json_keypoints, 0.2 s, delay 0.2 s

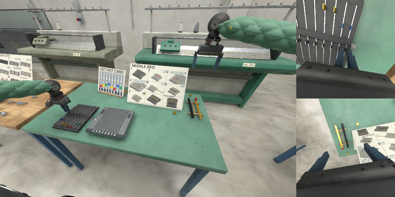R 803 -184 369, 0 0 -100, 0 100 0, 110. L 579 736 48, 0 0 -100, 0 100 0, 12. Base. Head 12 37. Camera 147 22 590, 78 16 -60, 20 -98 0
{"right": {"points": [803.1, -183.9, 489.3, 802.9, -249.1, 369.4, 802.9, -119.1, 369.1]}, "left": {"points": [579.1, 735.8, 167.8, 579.3, 752.0, 47.9, 579.3, 720.2, 47.8]}, "base": [0.0, 0.0, 0.000], "head": [0.202, 0.639]}

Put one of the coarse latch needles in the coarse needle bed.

{"right": {"points": [802.9, -184.1, 489.2, 802.9, -249.2, 369.3, 802.9, -119.2, 369.2]}, "left": {"points": [579.1, 735.2, 154.6, 578.9, 745.3, 34.6, 579.1, 725.3, 34.6]}}
